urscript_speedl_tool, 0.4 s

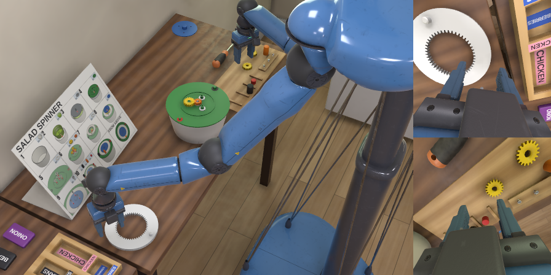R 147 1374 1671, 0 100 0, 83 1 56, 52. L -283 1401 915, 0 100 0, -86 0 -51, 56. Base. Camera 1458, 0 74 67, 100 0 0

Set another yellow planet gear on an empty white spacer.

speedl(in_tool([0.022, 0.063, 0.067, -0.02, 0.00, 0.14]), a=5) # right
rq_move(115) # right
speedl(in_tool([0.000, 0.000, 0.000, 0.00, 0.00, 0.00]), a=5) # left
rq_move(103) # left
set_base([0.000, 0.000, 0.000])
